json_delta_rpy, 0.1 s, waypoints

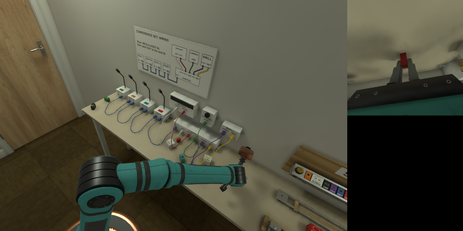R 790 -260 29, 56 12 -82, -21 98 0, 15. Base. Camera 180 -367 880, 53 54 -65, 74 -67 5

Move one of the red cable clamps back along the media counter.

{"arm": {"position": {"x": -14.9, "y": 3.8, "z": 37.0}, "rotation": {"roll": -0.1, "pitch": 0.0, "yaw": 0.0}, "grip": 0.00}, "base": {"forward": 0.2, "left": 0.0, "turn_left": 0.0}}
